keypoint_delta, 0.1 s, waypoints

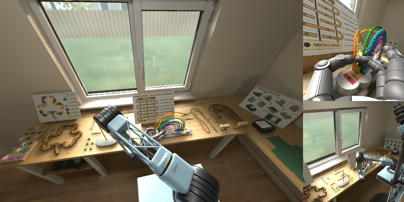R 33 828 562, 61 -16 78, 76 -17 -63, 1, tips 0 -9 158, 30 94 176, 0 15 162, -30 94 177. Base. Camera 905, 0 65 76, 100 0 0

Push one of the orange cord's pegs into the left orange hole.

R496497498509509494502512499t500517488i500500500m500472481r500500500 B500500501
